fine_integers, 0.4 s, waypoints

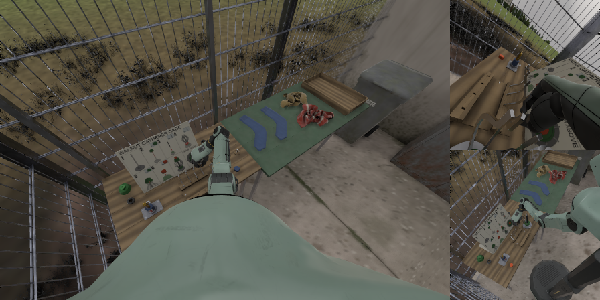R 595 95 95, -4 12 -99, -25 96 13, 0, tips 19 46 148, 22 68 150, 8 52 89, -14 48 79. Base. Camera 101 -7 979, 55 -6 -83, -10 -99 0
59492,9473,9482,3927,-30828,-1933,0,1937,4563,14847,2170,6770,15005,835,5218,8932,-1371,4814,7943,0,0,0

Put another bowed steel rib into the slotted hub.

59493,9471,10095,3925,-30828,-1934,0,2073,5431,14580,2337,5887,14751,835,5218,8682,-1371,4814,7693,0,0,-3
